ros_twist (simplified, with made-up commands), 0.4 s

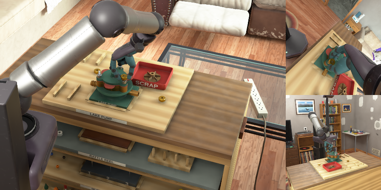R 470 -272 136, -2 -9 -100, 11 99 -10, 19, tips 15 29 124, 24 62 125, 6 64 125, -10 41 57, -22 40 52. Camera -941 -430 1107, 80 5 -60, 9 -100 3

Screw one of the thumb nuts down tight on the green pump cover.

twist: {linear: {x: 0.002, y: -0.001, z: -0.001}, angular: {x: -0.01, y: 0.00, z: -2.20}}
gripper: {position: 0.004}
thumb: {thumb_x: 0.003, thumb_y: 0.009, thumb_z: -0.003}
index: {index_x: -0.001, index_y: -0.002, index_z: 0.000}
middle: {middle_x: 0.001, middle_y: -0.003, middle_z: -0.001}
ring: {ring_x: 0.000, ring_y: 0.003, ring_z: -0.002}
little: {little_x: -0.001, little_y: 0.003, little_z: -0.003}
